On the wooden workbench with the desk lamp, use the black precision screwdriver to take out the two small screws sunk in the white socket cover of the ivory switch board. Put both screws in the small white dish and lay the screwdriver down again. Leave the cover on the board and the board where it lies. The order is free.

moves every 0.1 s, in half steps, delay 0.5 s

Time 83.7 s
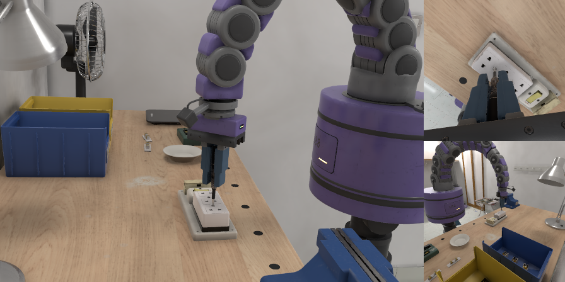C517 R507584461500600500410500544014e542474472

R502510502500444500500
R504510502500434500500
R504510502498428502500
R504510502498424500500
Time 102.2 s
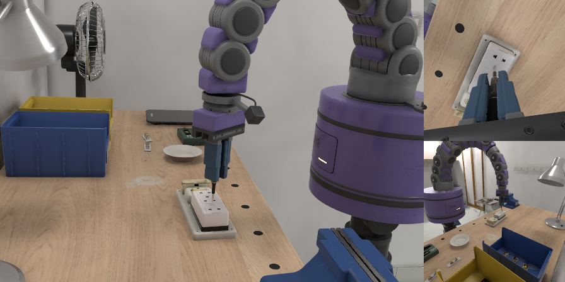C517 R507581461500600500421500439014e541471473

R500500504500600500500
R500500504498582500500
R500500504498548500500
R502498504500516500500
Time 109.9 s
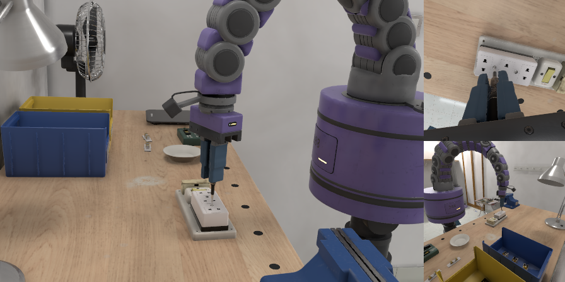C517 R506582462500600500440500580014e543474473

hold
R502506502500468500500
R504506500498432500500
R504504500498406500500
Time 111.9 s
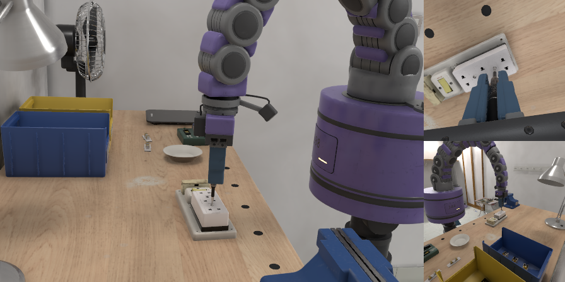C517 R508583462499600500520500402014e536469476

R500504504500382500500
R498504502500382500500
R498504502500382500500
R498504502500382500500
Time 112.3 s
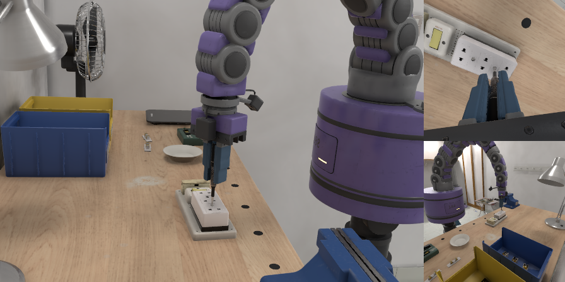C517 R507583463500600500588500452014e532469480

R500504500500384500500
R500504500500398502500
R500504500500418502500
R500500502500452500500
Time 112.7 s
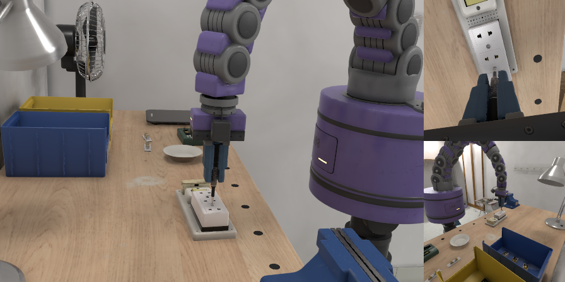C517 R506583463500600500593500537014e528469484

R500494502500482500500
R502488502
R504484504
hold
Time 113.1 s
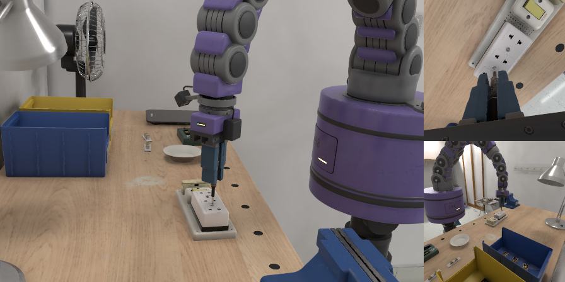C517 R506583462500600499540500592014e527470488

R500494502
hold
hold
hold
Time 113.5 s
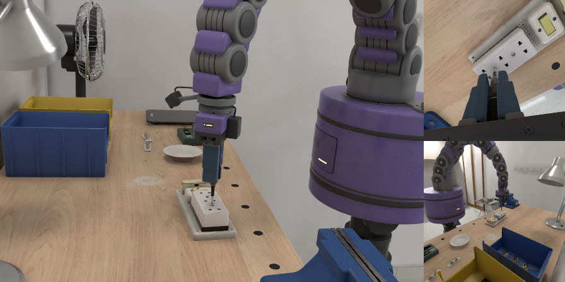C517 R506582462500600500526500596014e527469488

R502494502
R502492502
R502490502
R502488502
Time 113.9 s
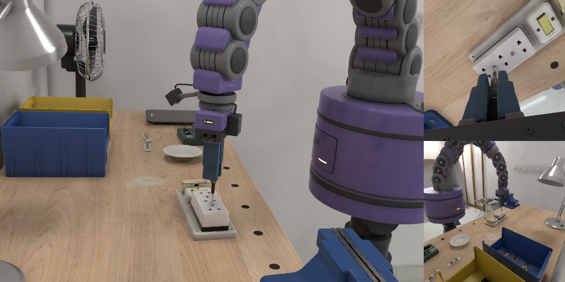C517 R506581462500600500526500596014e527469488

R502488502
R502488502
R502486502
R502486502
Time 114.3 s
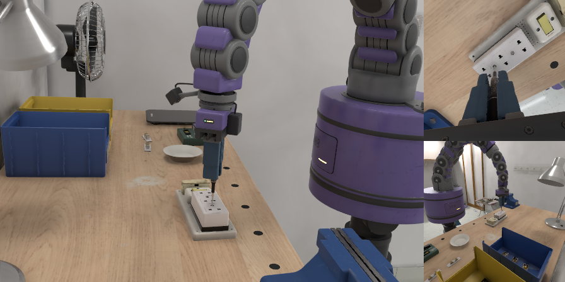C517 R506580462500600500526500596014e527468489

R502488502
R502490502
R502490504
R502492504
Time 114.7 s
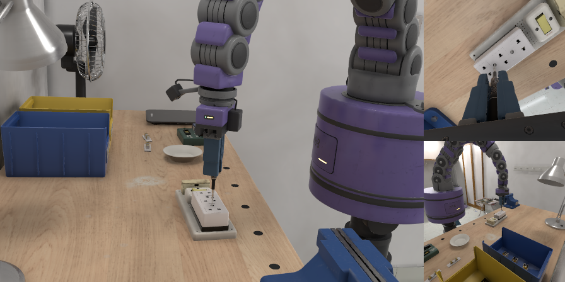C517 R506578462500600500526500596014e528466489

R502494502
hold
hold
hold
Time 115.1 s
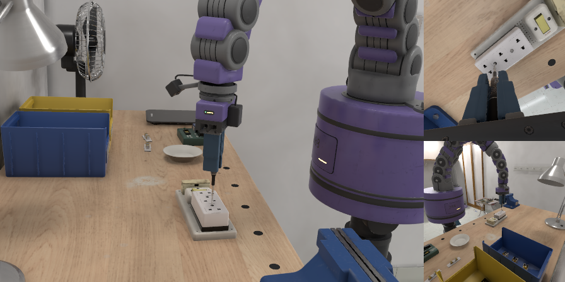C517 R506576462500600500526500596014e528465490

hold
R500496504
R498496504
R494496504
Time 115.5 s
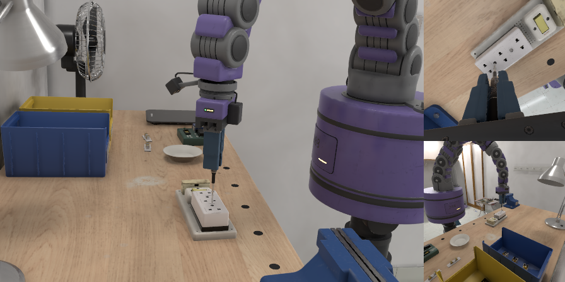C517 R506576462500600500526500596014e529465490

R492496504500502500500
R490496505
R488496505500502502500
R486496507500504502500
R486496507
R486496507500502500500
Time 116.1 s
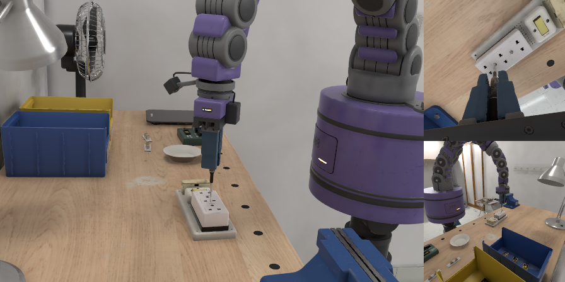C517 R504576462500600500527500596014e528465490

R486496507500502500500
R486496507500504502500
R488496507500504502500
R487496509500504500500
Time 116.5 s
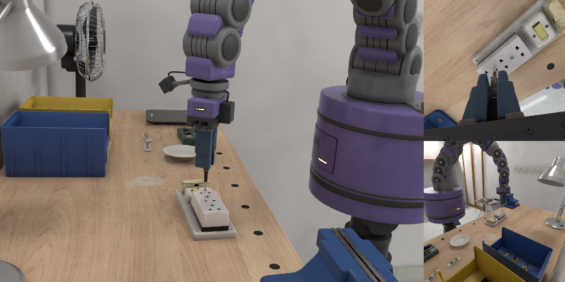C517 R501576464500600500529500596014e526466491

R487498509
R489498511500502500500
R491498512500502500500
R489498511500504500500
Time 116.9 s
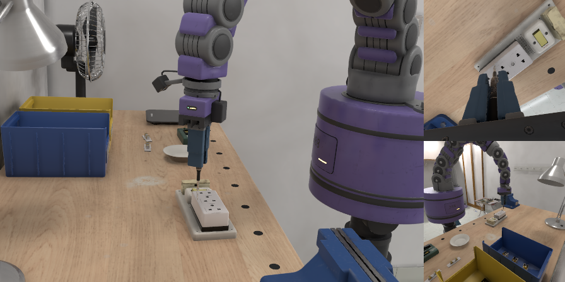C517 R498576464499600500531500595014e525467492

R489500511
R489500511500502500500
R489498511500504500500
R489498513
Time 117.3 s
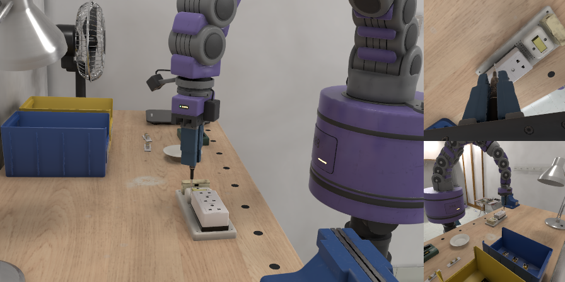C517 R495576466500600500533500594014e523467493

R489500513500504502500
R489500513
R491500514500504500500
R491500514
